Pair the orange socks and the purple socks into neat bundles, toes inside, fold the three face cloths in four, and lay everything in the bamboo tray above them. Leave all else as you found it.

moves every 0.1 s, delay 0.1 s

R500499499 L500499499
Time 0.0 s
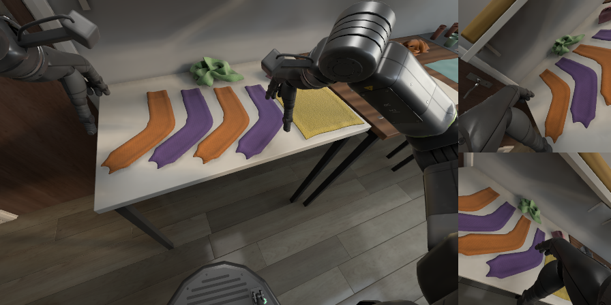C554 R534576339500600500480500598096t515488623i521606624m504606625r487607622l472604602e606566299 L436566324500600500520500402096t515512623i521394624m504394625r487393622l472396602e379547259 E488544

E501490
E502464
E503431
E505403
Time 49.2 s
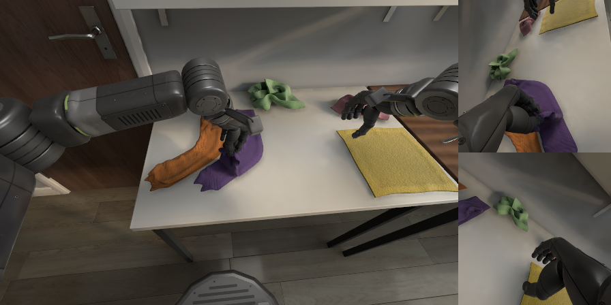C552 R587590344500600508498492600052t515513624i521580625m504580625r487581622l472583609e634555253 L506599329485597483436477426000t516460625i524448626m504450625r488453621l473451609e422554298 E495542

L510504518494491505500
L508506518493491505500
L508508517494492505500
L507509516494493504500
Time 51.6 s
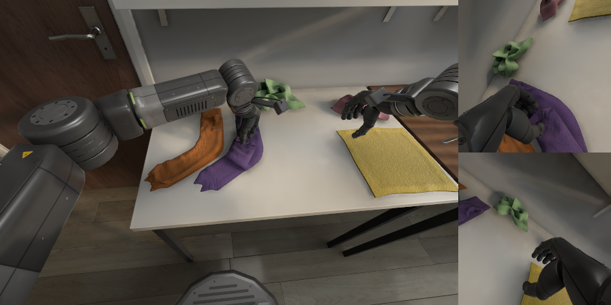C552 R587590344500600508498492600052t515513624i521580625m504580625r487581622l472583609e634555253 L516609349490598482453479414029t515475624i521431625m504431625r488432621l472429610e438557301 E495542

L501497509508500496500
L501497510508500496500
L502498510507500496500
L502498510507500496500
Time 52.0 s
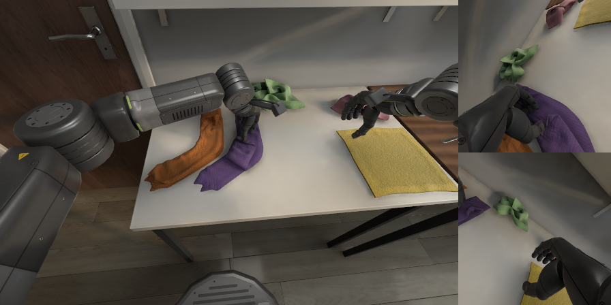C552 R587590344500600508498492600052t515513624i521580625m504580625r487581622l472583609e634555253 L517608353495600491452490413029t515475624i521432626m504431625r488431621l472429610e436558300 E495542

hold
L499499502
hold
hold
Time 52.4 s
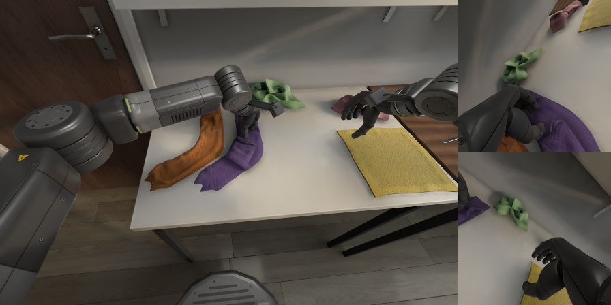C552 R587590344500600508498492600052t515513624i521580625m504580625r487581622l472583609e634555253 L518608356497600495452495413029t515475624i521432626m504431625r488431621l472429610e436558300 E495542

hold
L499488498502501499500t500501500i500498500m500498500r500498500l500498500
L498478497504502498500
L498476496504503497500m500499500
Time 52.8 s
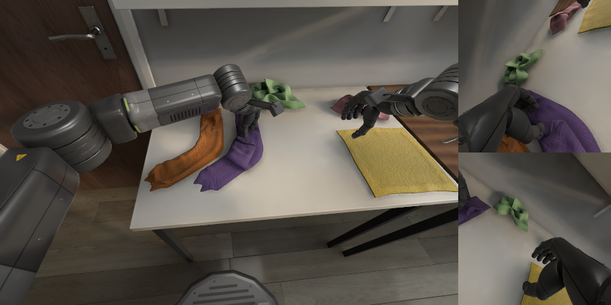C552 R587590344500600508498492600052t515513624i521580625m504580625r487581622l472583609e634555253 L518604355498600498451497413031t515476624i521430626m504430625r488430621l472428610e434557300 E495542

L497482494503503498500
L494490490501505499500
L490495485501506500500e484496497
L485499478500508500500
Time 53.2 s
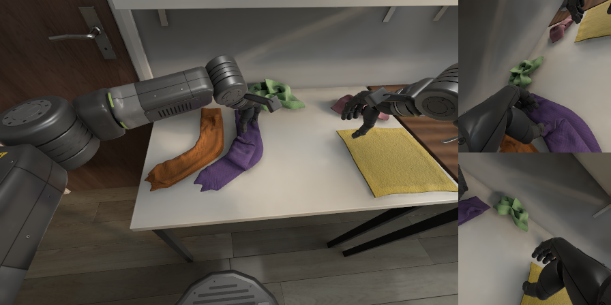C552 R587590344500600508498492600052t515513624i521580625m504580625r487581622l472583609e634555253 L516600352500600500445500416031t515476624i521430626m504430625r488429621l472428610e429556299 E495542

L481498472500509500500
L476499465499510500500
L473499462500511500500
L470499459500511500500
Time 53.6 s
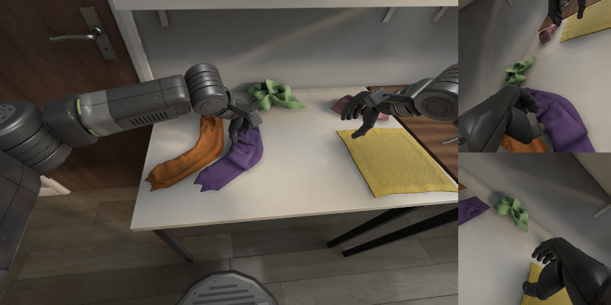C552 R587590344500600508498492600052t515513624i521580625m504580625r487581622l472583609e634555253 L507600340500600501435501424031t515476624i521430626m504430625r488429621l472428610e416556296 E495542

L470499459499511500500e462500483
L471499460499510500500e464499482
L474500464499509500500e468499482
L478501469500507500500
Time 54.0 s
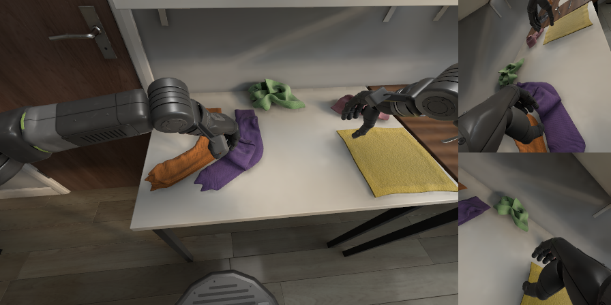C552 R588589344500600508498492600052t515513624i521580625m504580625r487581622l472583609e635555253 L496600325500600501425501434031t515476624i521430626m504430625r488429621l472428610e401556288 E495542

L481503474499506500500
L484510478499505500500
L486517482499504500500
L488521485500503500500
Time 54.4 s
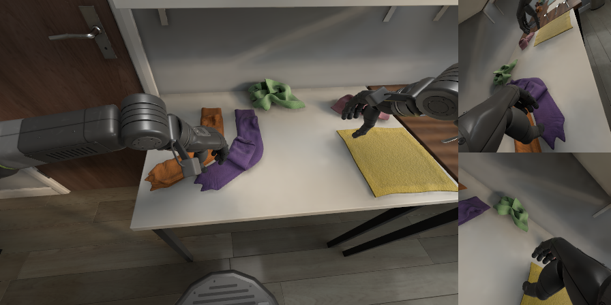C552 R588589344500600508498492600052t515513624i521580625m504580625r487581622l472583609e635555253 L490604316500600500421500439031t515476624i521430626m504430625r488429621l472428610e393558283 E495542

L490519488500502500500
L494512492
hold
hold
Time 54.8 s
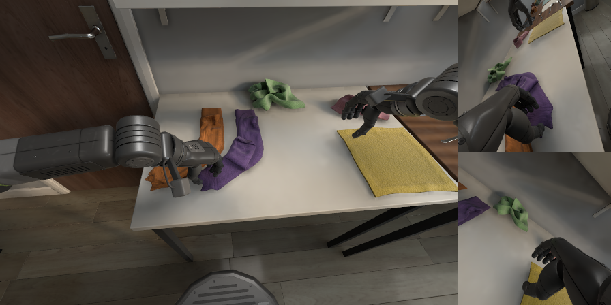C552 R588589344500600508498492600052t515513624i521580625m504580625r487581622l472583609e635555253 L488609313500600500420500441031t515476624i521430626m504430625r488429621l472428610e391562280 E495542

hold
L500502500
L502508502
L503512502
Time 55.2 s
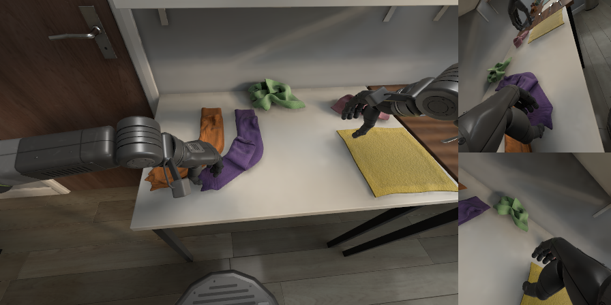C552 R588589344500600508498492600052t515513624i521580625m504580625r487581622l472583609e635555253 L488610313500600500420500441031t515476624i521430626m504430625r488429621l472428610e391562280 E495542

L503511502
L502509500
L500508500
L499506499
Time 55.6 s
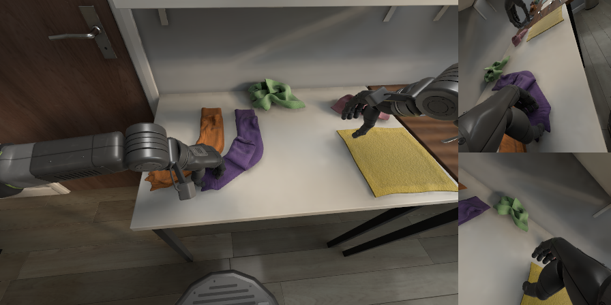C552 R588589344500600508498492600052t515513624i521580625m504580625r487581622l472583609e635555253 L489614314501600500420501441031t515476624i521431625m504431625r488429621l472428610e392565281 E495542

hold
L498504499m500499501
L498503499
Lt500500501i501497501m500498501
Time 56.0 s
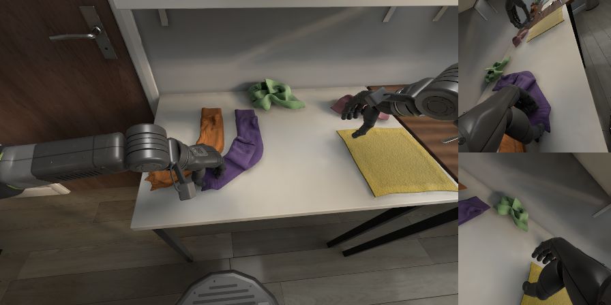C552 R588590345500600508498492600052t515513624i521580625m504580625r487581622l472583609e635555253 L489614314501600501420501441030t515476624i521431625m504431625r488429621l472428610e392565281 E495542

hold
L498503498
hold
Lt500501500i500497500m500498501
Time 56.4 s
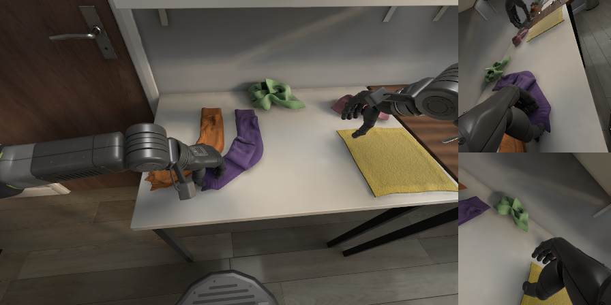C552 R588590345500600508498492600052t515513624i521580625m504580625r487581622l472583609e635555253 L489614314501600501420501441031t515476625i521430626m504430625r488429621l472428610e392565281 E495542

Lt500496500i500502500m500502500r500502500l500503500
L499502499t500494500i500505500m500505500r500504500l500505500
L500502500
L501502500t500494500i500505500m500505500r500504500l500506500
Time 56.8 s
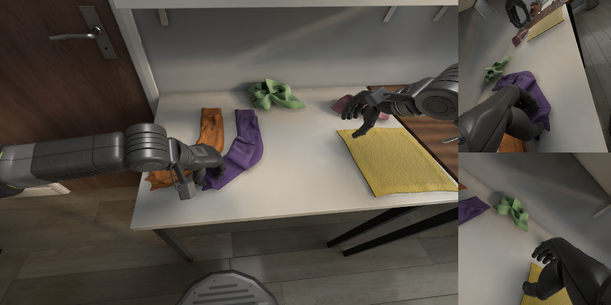C552 R588590345500600508498492600052t515513624i521580625m504580625r487581622l472583609e635555253 L489614314501600500420501441022t515471625i521434625m504434625r488433621l472432610e393565281 E495542

L501502500t500495500i500505500m500505500r500504500l500506500
L500502500t500495500i500505500m500505500r500504500l501506500
L500502500t500494500i500505500m500505500r500504500l501507500
L501502500t500494500i500505500m500505500r500504500l500506500
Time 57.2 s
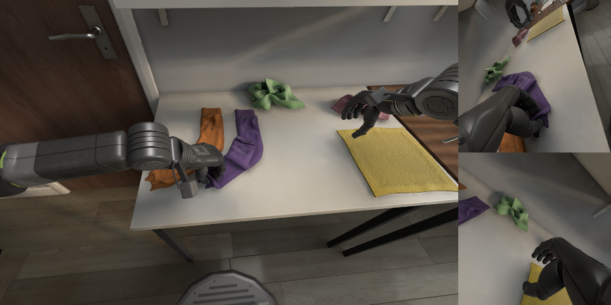C552 R588589344500600508498492600052t515513624i521580625m504580625r487581622l472583609e635555253 L490614315501600500420501441011t515466625i521440625m504440625r488437621l473439610e393565282 E495542

L501501500t500494499i500505500m500505500r500504500l500506499
L501502501t500494499i500505500m500505500r500504500l500506499
L501502501t500494500i500505500m500505500r500504500l500506500
L501502500i500506500m500505500r500504500
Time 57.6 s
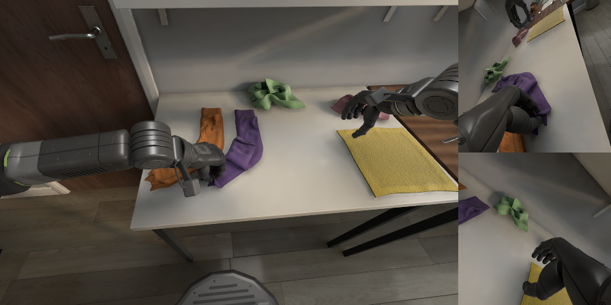C552 R588589344500600508498492600052t515513624i521580625m504580625r487581622l472583609e635555253 L491614316501600500420501441001t515461625i521446626m504446625r488442621l472447609e394565282 E495542

L500502500t500497500i500506500m500505500r500504500l500504500
L500502500t500498498i500507498m500506499r500504500
Lt500494498i499504499m500502499r500505500
Lt501482494i499509497m501503498r500507500
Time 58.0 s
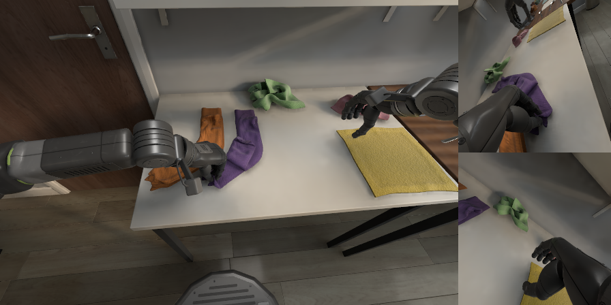C552 R588590344500600508498492600052t515513624i521580625m504580625r487581622l472583609e635555253 L492614316501600500420501441000t515464626i522448626m504449626r488448621l472451609e395565283 E495542

Lt503471489i498514495m501505497
Lt504464483i498518491m501508495
Li498518492
hold
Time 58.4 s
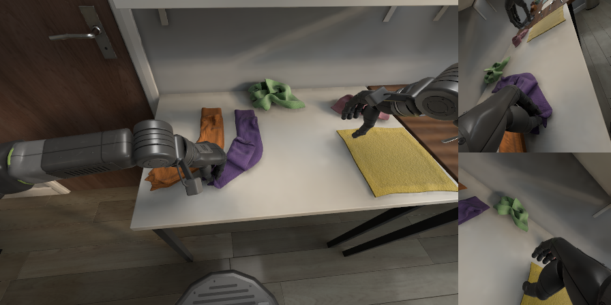C552 R588589344500600508498492600052t515513624i521580625m504580625r487581622l472583609e635555253 L492614316500600500420501441000t515461625i521448626m504448625r488453621l472451609e395565283 E495542

hold
hold
hold
L500496501m500508496
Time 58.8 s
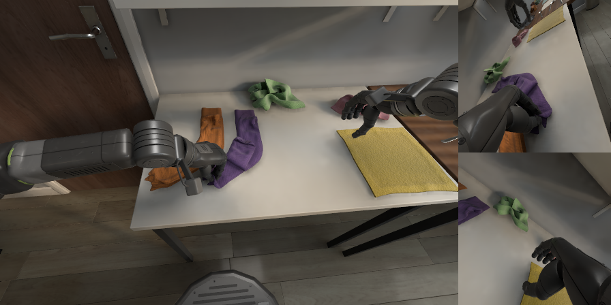C552 R588589344500600508498492600052t515513624i521580625m504580625r487581622l472583609e635555253 L492614316501600500420501441000t515461625i520447626m504448625r488453621l472451609e395565283 E495542

L501491502
L503486504499500501500
L504484504499499502500
L504483505499499502500
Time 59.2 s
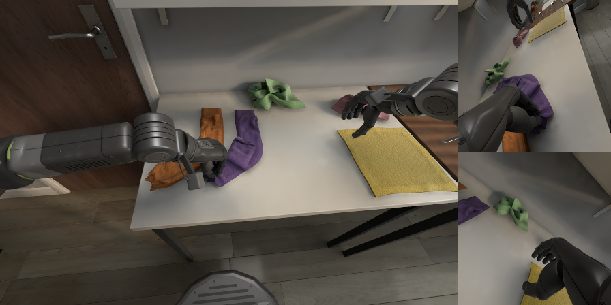C552 R588589344500600508498492600052t515513624i521580625m504580625r487581622l472583609e635555253 L493610317499600499420499440000t515461625i520447626m503449625r488453621l472451609e397562285 E495542

L505484506499498502500
L507485507498498503500
L508486508498497503500
L510487508497496504500
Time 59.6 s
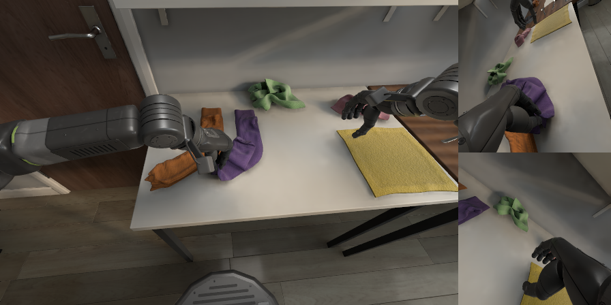C552 R588589344500600508498492600052t515513624i521580625m504580625r487581622l472583609e635555253 L496604320495600497422494438000t515461625i520447626m503449625r488453621l472451609e402558288 E495542

L512488509496495505500
L515488510495493506500
L516490510494492506500
L515492511494491506500
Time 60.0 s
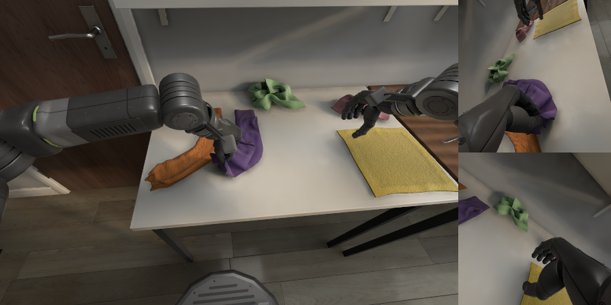C552 R588589344500600508498492600052t515513624i521580625m504580625r487581622l472583609e635555253 L501600324489599489428484432000t514461625i520447626m503449625r488453621l472451609e412554294 E495542

L514494512494491507500
L512497513493491507500e532488511
L511500513493492506500
L509502514493493505500
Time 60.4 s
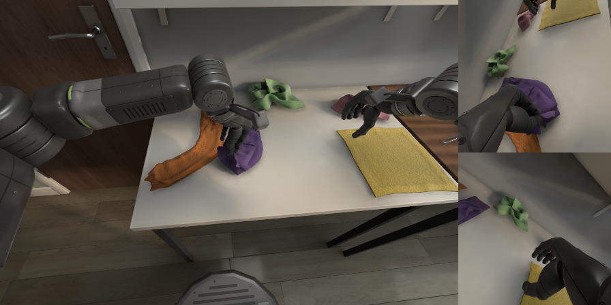C552 R587589344500600508498492600052t515513624i521580625m504580625r487581622l472583609e634555253 L506599329482596478438471427000t514461625i520447626m503449625r488453621l472451609e423550298 E495542

L508504514494493505500
L507505514493493505500
L507505514494494505500
L507506513494495505500
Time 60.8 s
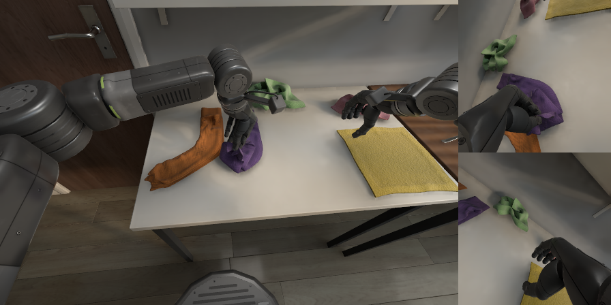C552 R587589344500600508498492600052t515513624i521580625m504580625r487581622l472583609e634555253 L509601334478592467448460425000t514461625i520447626m503449625r488453621l472451609e434550300 E495542

L506507511495496504500
L505509509495497503500
L504510508496497502500
L504511507497498502500
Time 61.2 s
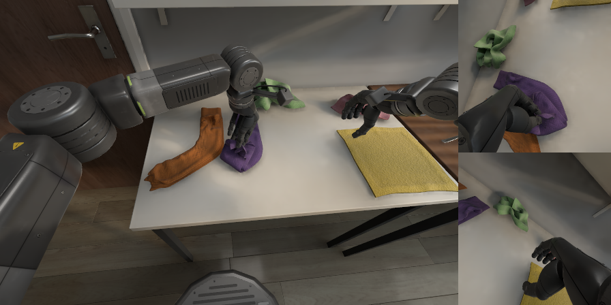C552 R587589344500600508498492600052t515513624i521580625m504580625r487581622l472583609e634555253 L511604338475588459453452426000t514461625i520447626m503449625r488453621l472451609e443551301 E495542

L503510506498498502500
L501506503
L500502500
hold
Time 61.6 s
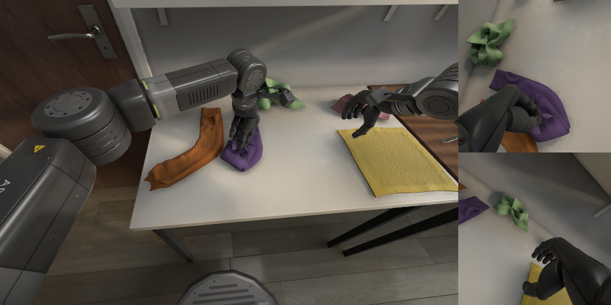C552 R587589344500600508498492600052t515513624i521580625m504580625r487581622l472583609e634555253 L512607340474587457456450426000t514461625i520447626m503449625r488453621l472451609e446553301 E495542

hold
hold
L500499501503500498500t504470486i499517493m501506497r500498500l500498500
L501498502506500496500t502486494i500505497m501497499r499492501l499493501
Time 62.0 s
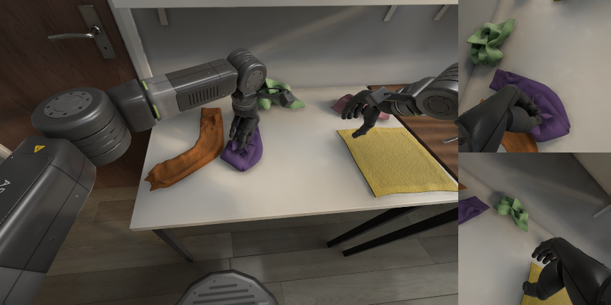C552 R587589344500600508498492600052t515513624i521580625m504580625r487581622l472583609e634555253 L512607340475587458455451425000t514461625i520447626m503449625r488453621l472451609e446553301 E495542

L502498503508500495500t501505498i501496498m501489500r499481502l499484501
L503497503509500495500t501512499i502487500m500486500r500485501l500483500
L503498504509500495500t501515500i501485500m500487501r501492499
L503498505509500495500t500510501i501490500m500494501r501495499l501494499e491498499
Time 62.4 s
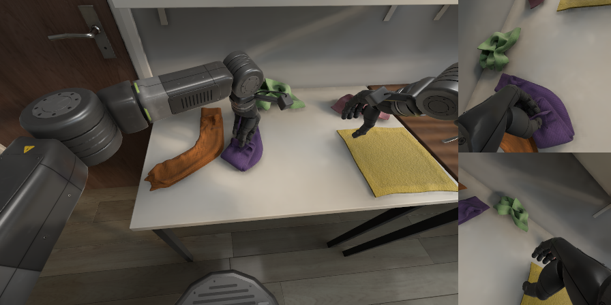C552 R587589344500600508498492600052t515513624i521580625m504580625r487581622l472583609e634555253 L514607342481593468452463420020t515470624i521436626m504435625r487436622l472433610e441553301 E495542

L503498506508500494500t500503500i500497499r500497499
L504498506508500494500i500501500
L504499506508500495500t500499500
L504499508509500495500
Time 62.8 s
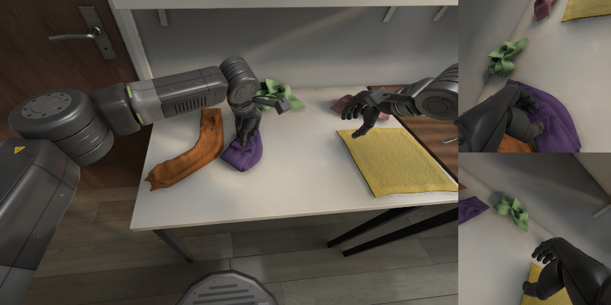C552 R587590344500600508498492600052t515513624i521580625m504580625r487581622l472583609e634555253 L516607346488597479450476417025t515473624i521433625m504433626r488433621l472431609e438553301 E495542

L504498509509500495500
L505498510509500495500
L505498510509500495500
L505499510508500495500
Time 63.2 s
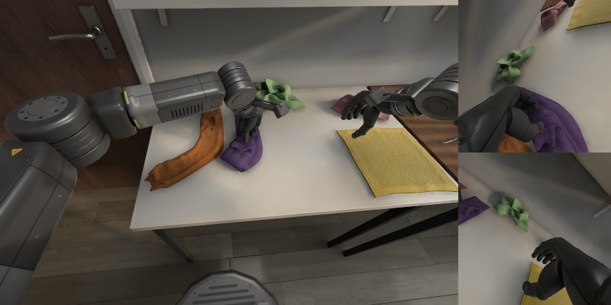C552 R587590344500600508498492600052t515513624i521580625m504580625r487581622l472583609e634555253 L518607350494599491449489415025t515473624i521433626m504433626r488433621l472431609e436555301 E495542

L503499507505500496500
hold
hold
hold
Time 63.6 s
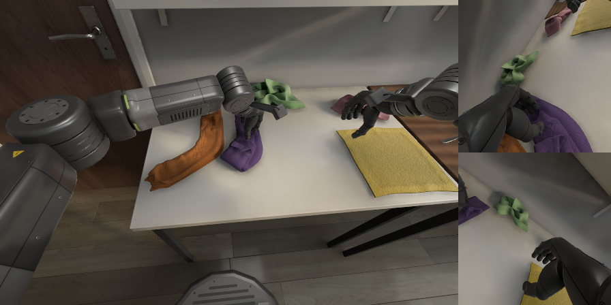C552 R587590344500600508498492600052t515513624i521580625m504580625r487581622l472583609e634555253 L520607353498600495449495414025t515473624i521433626m504433626r488433621l472431609e436556300 E495542

L498488497502500499500t500503500i500497500m500497500r500497500l500497500
L497479496504501498500t500508500i500492500m500492500r500492500l500492500
L496474495504502498500
L495479494503503499500e491488499
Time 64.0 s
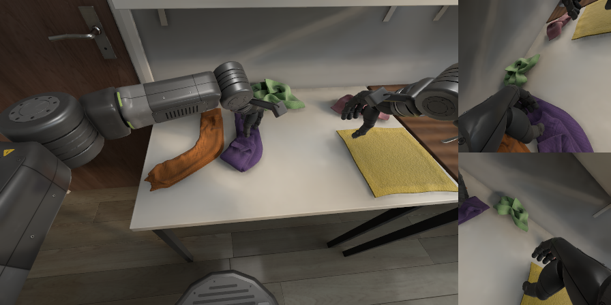C552 R587590344500600508498492600052t515513624i521580625m504580625r487581622l472583609e634555253 L519601352499600499447499415037t515479624i521427626m504427626r487427621l472425609e433553300 E495542

L492487493502503499500
L489494492501504500500
L483497490500504500500
L478497487500505500500
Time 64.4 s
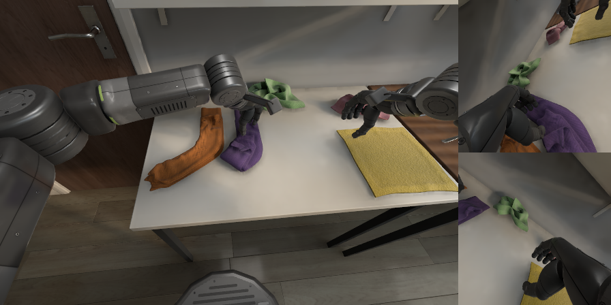C552 R587589344500600508498492600052t515513624i521580625m504580625r487581622l472583609e634555253 L515598349500600501443500418040t515481624i521426626m504425626r487425621l472423609e427551299 E495542

L471498484499506500500
L467498481499506500500
L462498479500507500500e461500485
L459498478500507500500e458499481
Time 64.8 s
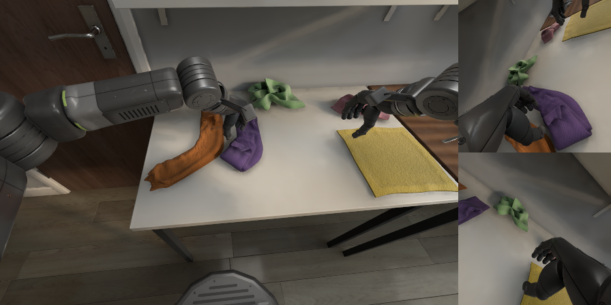C552 R587589344500600508498492600052t515513624i521580625m504580625r487581622l472583609e634555253 L503597342500600501437500423040t515481624i521426626m504425626r487425621l472423609e413552295 E495542

L456498477500507500500e457500478
L455499477499507500500e457502475
L455499476499507500500e458502472
L456498477500506500500e460501469
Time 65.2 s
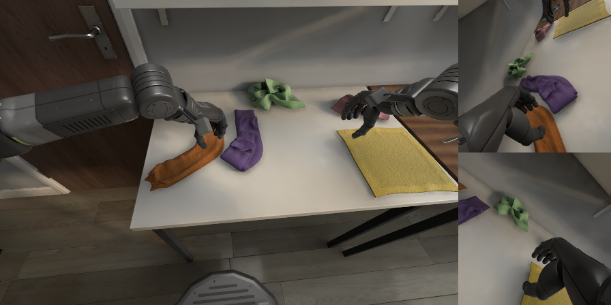C552 R588590344500600508498492600052t515513624i521580625m504580625r487581622l472583609e635555253 L486597334500600501430500429040t515481624i521426626m504425626r487425621l472423609e396552285 E495542

L457499477500506500500
L459499478499506500500
L464500479499505500500
L468500481500505500500
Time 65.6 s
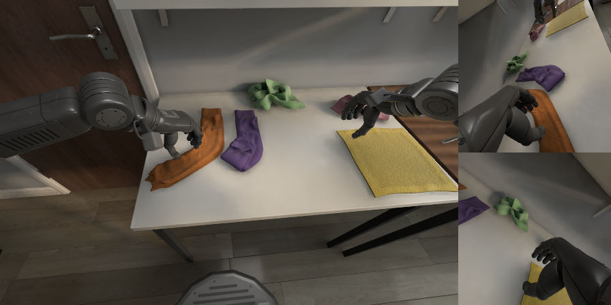C552 R588590344500600508498492600052t515513624i521580625m504580625r487581622l472583609e635555253 L470597326500600501424500435040t515481624i521426626m504425626r487425621l472423609e383553272 E495542

L473504483500504500500
L475509485499504500500
L479515486499503500500
L481518487500502500500
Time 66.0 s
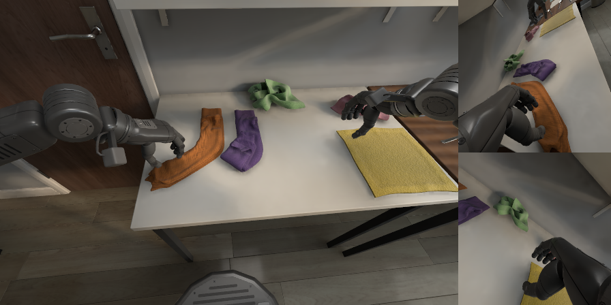C552 R588590345500600508498492600052t515513624i521580625m504580625r487581622l472583609e635555253 L461601320500600500421500439040t515481624i521426626m504425626r487425621l472423609e376555262 E495542

L484520489500502500500
L486518491500502500500
L492511494
hold
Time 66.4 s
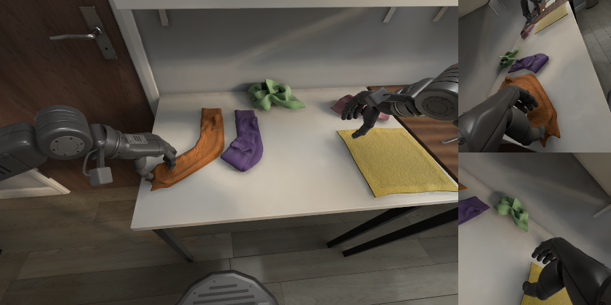C552 R588590345500600508498492600052t515513624i521580625m504580625r487581622l472583609e635555253 L455608316500600500420501440040t515481624i521426626m504425626r487425621l472423609e372558256 E495542

hold
L500499499
hold
L500502499
